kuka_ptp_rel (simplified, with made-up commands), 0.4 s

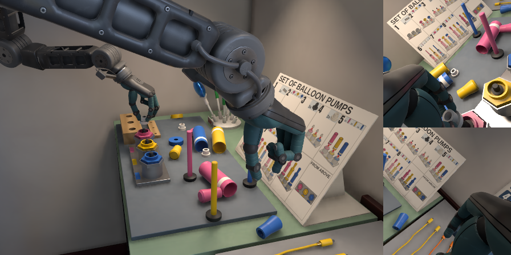R joints 51 80 -76 90 91 -29 -10, 524 -490 1014, -1 1 -100, 96 27 -1, 14, tips 15 26 124, 15 68 125, 7 43 74, -10 40 66. L joints -11 22 -28 114 4 -56 16, 406 121 896, 2 0 -100, -94 35 -2, 14, tips 14 -32 124, 24 -59 126, 6 -62 125, -10 -43 56. Torso joints 531. Base. Camera 281 -913 1285, 25 89 -38, 96 -27 -1

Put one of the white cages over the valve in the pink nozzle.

R: GRIP(14.5)
L: PTP_REL {A1 -0.56, A2 -0.38, A3 -0.50, A4 -1.50, A5 -0.63, A6 1.94, A7 0.10}
L: GRIP(0.0)
